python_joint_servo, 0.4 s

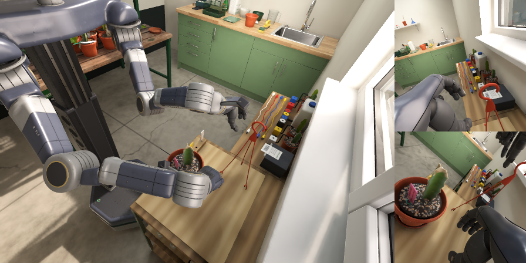R joints 9 71 -47 37 79 -83 -71, 630 -59 183, 1 0 -100, 5 100 0, 48, tips 15 15 124, 21 78 125, 4 79 125, -12 79 122, -28 81 110. L joints -30 65 14 58 -71 -105 92, 638 159 327, 41 20 -89, 6 -98 -20, 44, tips 15 -17 124, 24 -76 125, 7 -77 125, -10 -41 66, -21 -39 59. Torso joints 695. Base. Camera 717 -338 769, -29 62 -73, 86 51 9
right.servo_j([0.165, 1.232, -0.817, 0.638, 1.370, -1.455, -1.234])
right.gripper.move(0.048)
right.move_thumb(0.015, 0.015, 0.124)
right.move_index(0.021, 0.078, 0.125)
right.move_middle(0.004, 0.079, 0.125)
right.move_ring(-0.012, 0.079, 0.122)
right.move_little(-0.028, 0.081, 0.110)
left.servo_j([-0.531, 1.134, 0.243, 1.017, -1.239, -1.825, 1.613])
left.gripper.move(0.044)
left.move_thumb(0.015, -0.017, 0.124)
left.move_index(0.024, -0.076, 0.125)
left.move_middle(0.007, -0.077, 0.125)
left.move_ring(-0.010, -0.041, 0.066)
left.move_little(-0.021, -0.039, 0.059)
torso.move(0.695)
base.move(0.000, 0.000, 0.000)

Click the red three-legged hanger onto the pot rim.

right.servo_j([0.165, 1.232, -0.817, 0.639, 1.370, -1.456, -1.233])
right.move_index(0.021, 0.079, 0.125)
left.servo_j([-0.504, 1.178, 0.243, 0.940, -1.242, -1.819, 1.640])
left.move_thumb(0.015, -0.018, 0.124)
left.move_index(0.024, -0.077, 0.125)
left.move_ring(-0.010, -0.041, 0.065)
